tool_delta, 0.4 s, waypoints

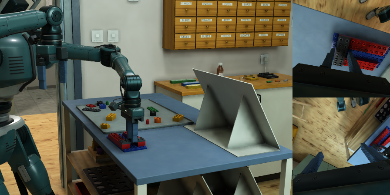R -297 216 1229, 0 100 0, 32 0 95, 110. L -53 460 1411, 0 100 -1, -43 1 90, 38. Base. Camera 503, 0 21 98, 100 0 0

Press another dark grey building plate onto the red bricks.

R500500500 L487563470500500478506 B500500500
